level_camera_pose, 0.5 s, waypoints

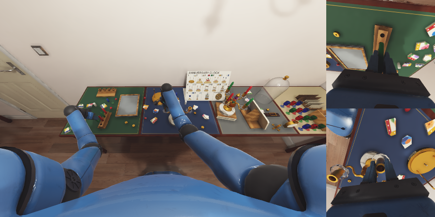R 23 723 513, 1 100 0, -65 1 76, 26. L -550 759 448, 3 94 34, -100 0 10, 18. Base. Head -1 54. Camera 1681, 0 81 58, 100 0 0
R506681378501600500435501576026 L362690362503594534400500510018 B500500500 E500500

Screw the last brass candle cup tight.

R506681378500600500537500593022 L362690362503594534400500510012
